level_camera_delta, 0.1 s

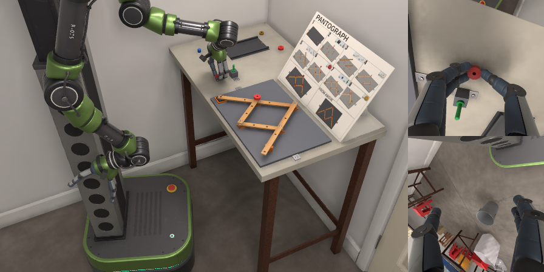R -429 1151 961, -52 85 -14, 85 52 -1, 126, tips 0 -75 146, 12 74 147, -12 74 147. L 15 1050 1474, 0 100 0, -56 0 83, 17, tips 0 16 145, 12 -17 147, -12 -19 146. Base. Camera 1869, -3 69 73, 100 4 0

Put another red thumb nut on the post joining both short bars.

R500500500500500500500 L500487500500500500485t500493498i500508497m500505499 B500500500
